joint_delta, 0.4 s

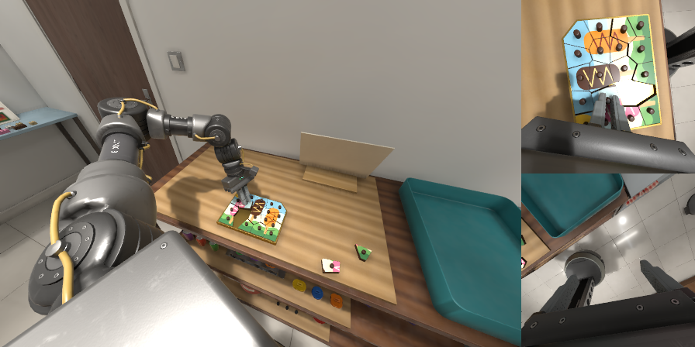R joints -17 138 27 111 -73 43 137, 421 -426 321, 0 0 -100, 0 -100 0, 110. L joints 110 70 -120 115 -63 16 -136, 421 393 59, -1 -34 -94, -100 2 0, 10. Torso joints 660. Base. Head 41 39. Camera 115 56 567, 59 50 -64, 65 -76 0

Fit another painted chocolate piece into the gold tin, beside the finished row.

L481500496489515491486498 B500500500
